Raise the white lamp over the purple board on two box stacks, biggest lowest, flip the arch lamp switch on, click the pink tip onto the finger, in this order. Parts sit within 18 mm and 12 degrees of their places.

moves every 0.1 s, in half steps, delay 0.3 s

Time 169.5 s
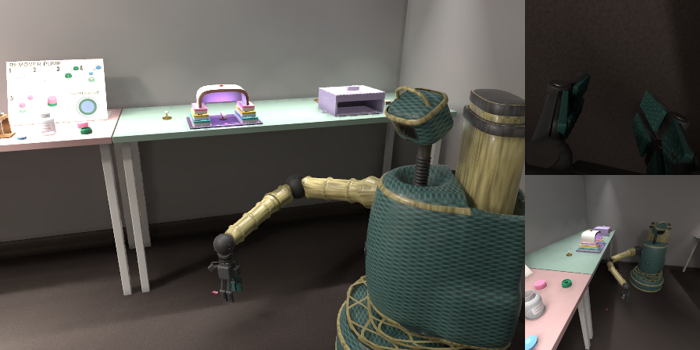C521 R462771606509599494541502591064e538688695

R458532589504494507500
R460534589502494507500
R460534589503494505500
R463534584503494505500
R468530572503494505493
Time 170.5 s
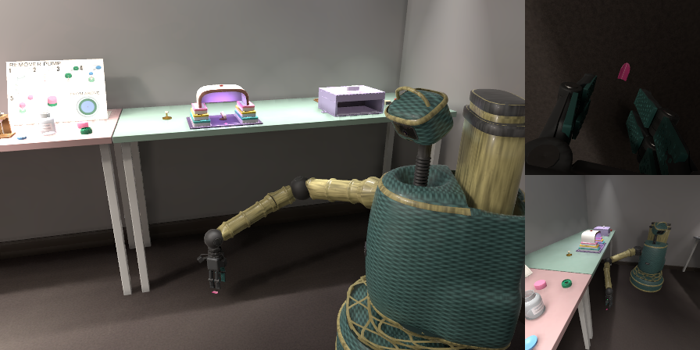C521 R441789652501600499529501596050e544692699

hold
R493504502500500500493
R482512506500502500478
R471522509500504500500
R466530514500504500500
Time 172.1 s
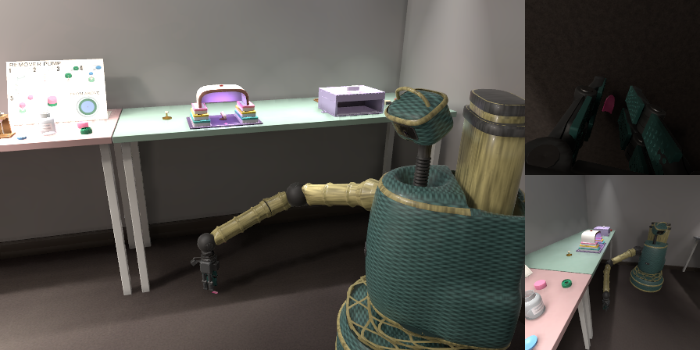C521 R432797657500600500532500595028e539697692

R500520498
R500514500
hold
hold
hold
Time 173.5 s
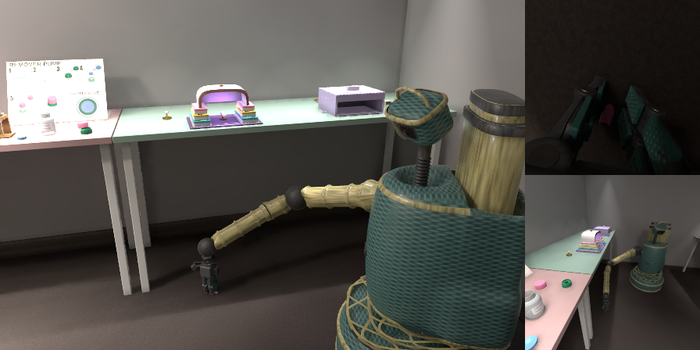C521 R432804658500600500531500595028e538700690

R500500500
R500502500
hold
hold
R500500500500500500484
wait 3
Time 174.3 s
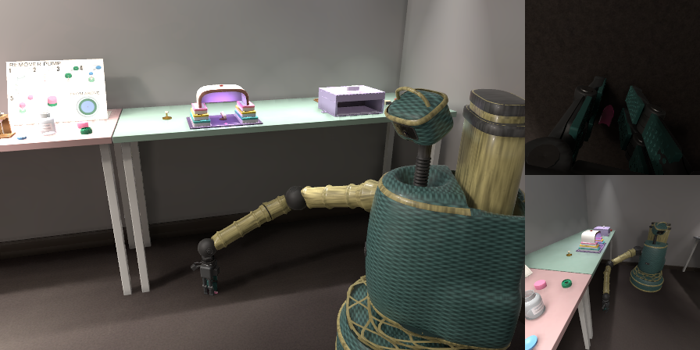C521 R432804658500600500531500595028e538701690

R500496498
R500484500
R500472500
R500466500
R500468500e506490510
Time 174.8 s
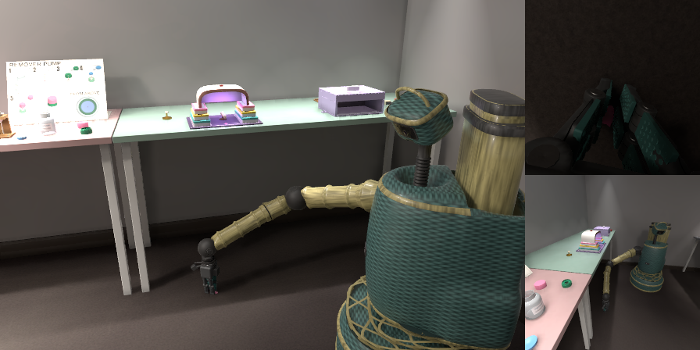C521 R432804657500600500531500595014e538701690

R500478500
hold
hold
R502490492
R505476479
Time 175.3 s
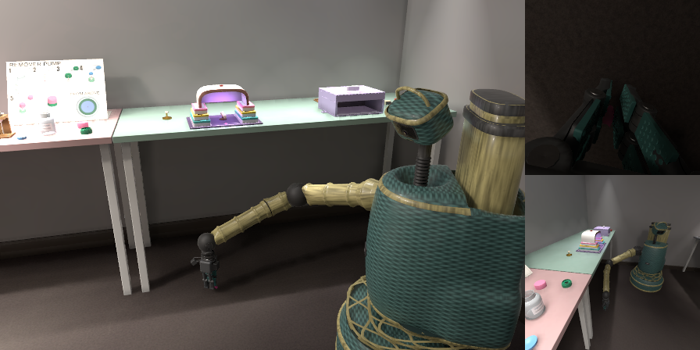C521 R432797657500600500531500595014e539697692

R510454459500502500500
R517440440
R522434425500502500500
R524434417500502500500
R526440412500504498500e491480496
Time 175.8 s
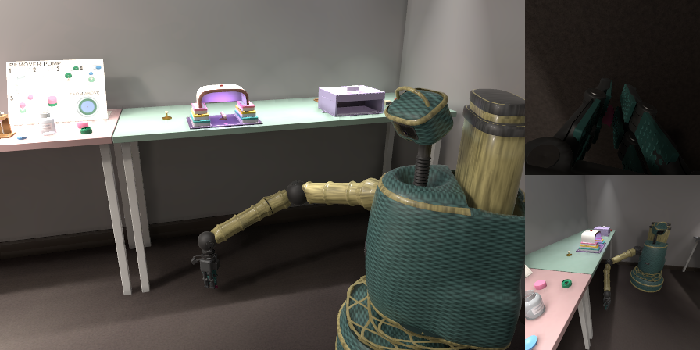C521 R433792653500600500532500595014e539694694

R527444408e488486491
R528452404498502500500
R526454401498502500500
R529458400499504498500
R529460400e476490473
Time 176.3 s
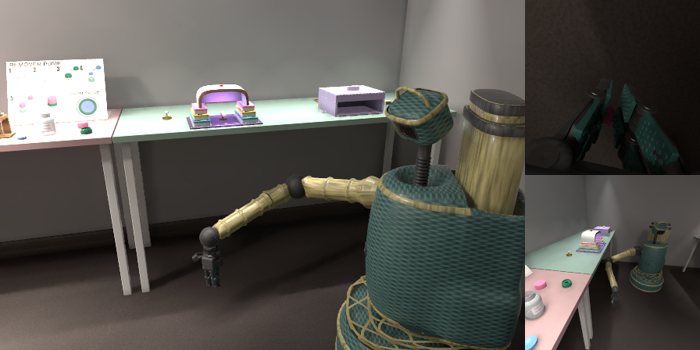C521 R440775630500600501534499594014e537687694

R528458402500502500500e473492469
R528458404500504500500e471490466
R528458402e468490461
R529460400500502500500
R528458402500504500500
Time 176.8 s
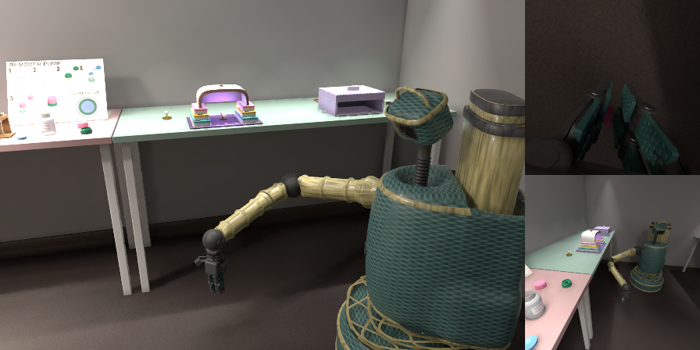C521 R448763603500600500537500593014e531683688

R528458402
R528458402498502500500e465486448
R528460402498502500500e466492444
R528460404500504500500e467488442
R528458402e465486434
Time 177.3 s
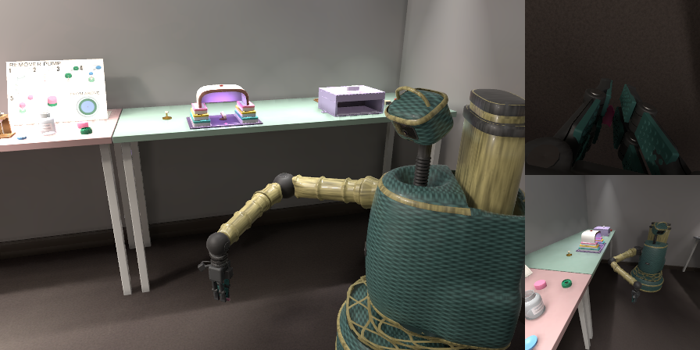C521 R456751576500600500539500592014e522679676

R528458402500502500500e467488432
R528458402498502500500
R527462408498502500500
R524466417500502500500
R517474438500502500500
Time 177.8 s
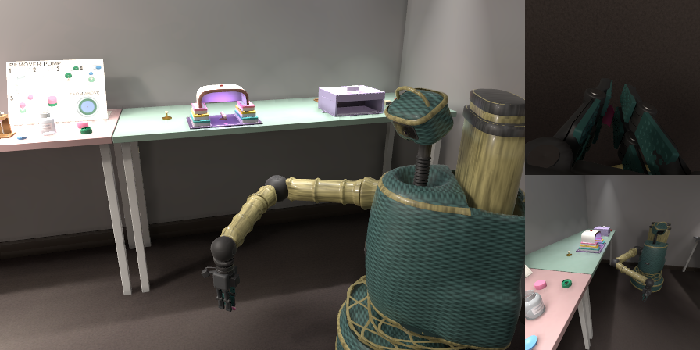C521 R465740549500600500542500591014e512675659

R511482462
R506492483
R501498494
hold
hold
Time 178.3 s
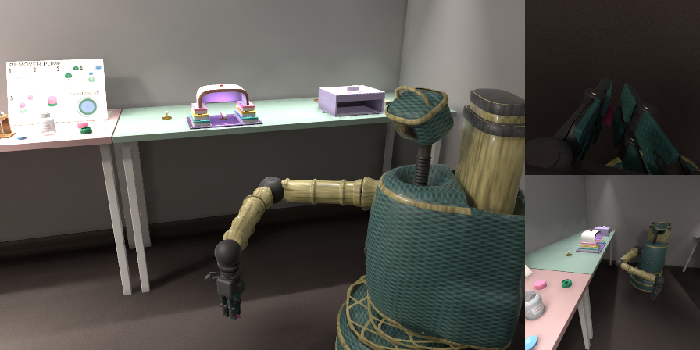C521 R471732529500600500543500590014e507671644

hold
R500496500
R500490500
R500484500e500490500
R500478500e501482502
R500470500e500472500
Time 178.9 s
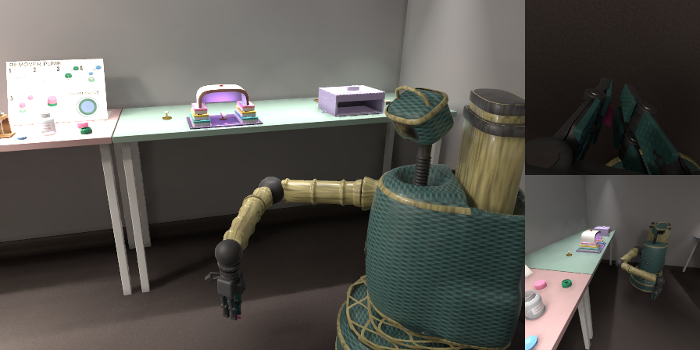C521 R471731529500600500543500590014e507671643

R500466500e500468500
R500462500e500464500
R500454500e500456500
R500452500e500454500
R500452500e500454500
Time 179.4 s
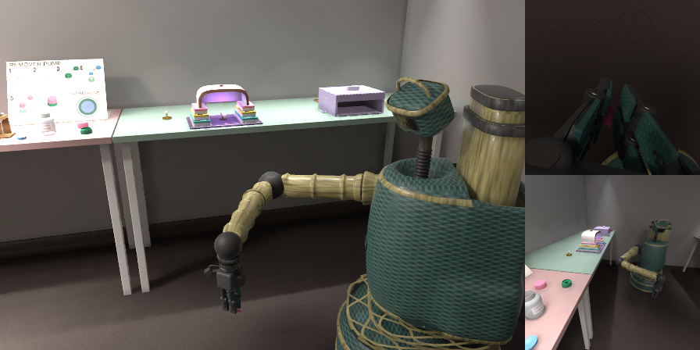C521 R471723529500600500543500590014e507665643

R500454500e500454500
R500456500e500456500
R500458500e500458500
R500460500e500460500
R500460500e500460500
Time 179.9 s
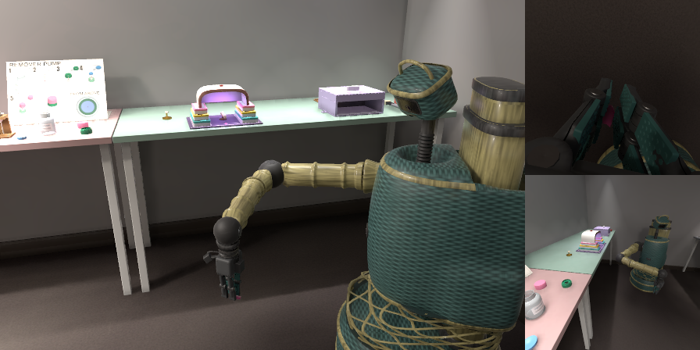C521 R471710529500600500543500590014e507652643

R500460500e500460500
R502460500e500460500
R502460500e500460500
R500462500e500460500
R500460500e500460500
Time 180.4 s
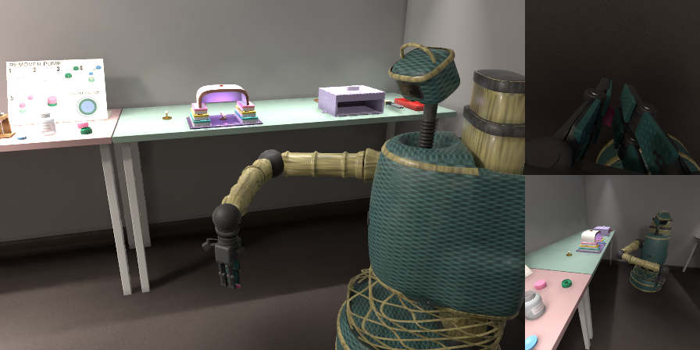C521 R471699529500600500543500590014e507641643

R500458500e500460500
R500458500e500460500
R500462500e500462500
R500466500e500464500
R500464500e500464500
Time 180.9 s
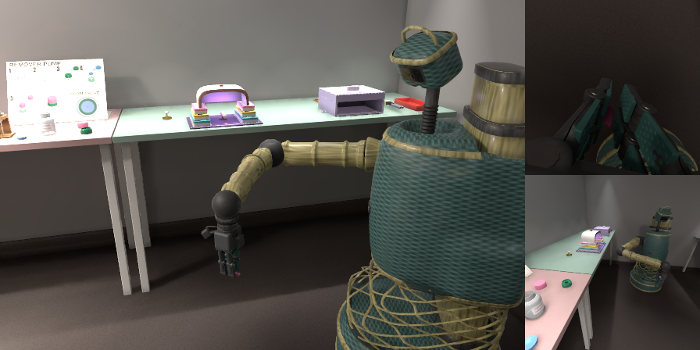C521 R471689529500600500543500590014e507630644

R500464500e500464500
R500464500e500464500
R500466500e500466500
R500464500e500466500
R500466498e500466500
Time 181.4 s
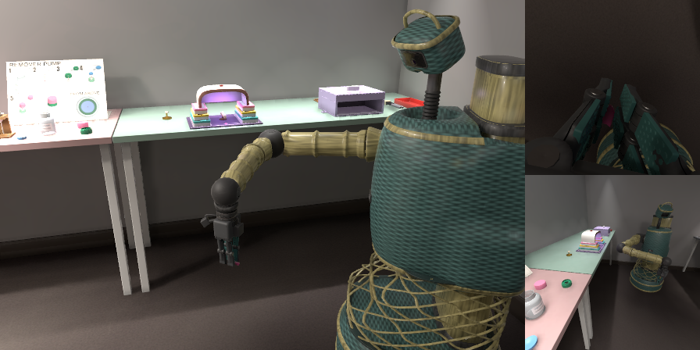C521 R471678529500600500543500590014e507619644

R500464498e500466500
R500466500e500468500
R500468500e500470500
R500470500e500470500
R500470500e500470500
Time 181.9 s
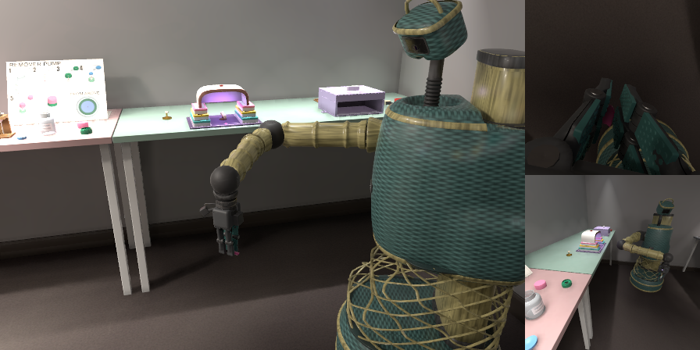C521 R471669529500600500543500590014e507610643

R500472500e500470500
R500472500e502470500
R500462500e500464500
R500460500e500462500
R500466500e500466500
